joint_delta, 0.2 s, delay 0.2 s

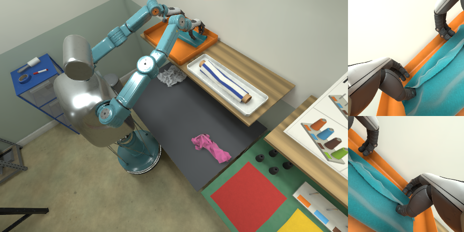R joints 114 -6 -76 16 64 -59 22, 760 -80 428, 27 1 -96, 96 5 27, 37, tips 15 21 124, 22 73 125, 4 72 125. L joints 108 -2 -54 25 43 -64 21, 762 99 428, 27 -2 -96, -96 5 -28, 37, tips 15 -21 124, 21 -73 125, 4 -73 125. Torso joints 296. Base. Camera 146 -798 1073, 21 47 -86, 79 -60 -13

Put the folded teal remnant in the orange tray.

R505482506463505509481500t499500500i500501501m500500500 L499504499510498498504499t499499500i500499500m500500499 B500500500
